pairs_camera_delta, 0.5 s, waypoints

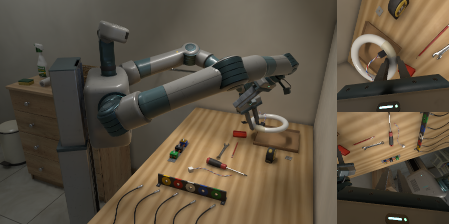R 308 -34 1288, -61 60 52, -65 -1 -76, 29. L 464 75 1577, 35 82 45, -88 46 -14, 29. Base. Camera 1553, -1 -92 -40

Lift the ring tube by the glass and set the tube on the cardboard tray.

R: position x=+1 y=+0 z=+0 rotation rx=+0.0 ry=+0.0 rz=+0.0 | L: position x=+53 y=+8 z=+21 rotation rx=-1.8 ry=+0.7 rz=+4.1 grip=-29 | base forward=+0 left=+0 turn_left=+0.0
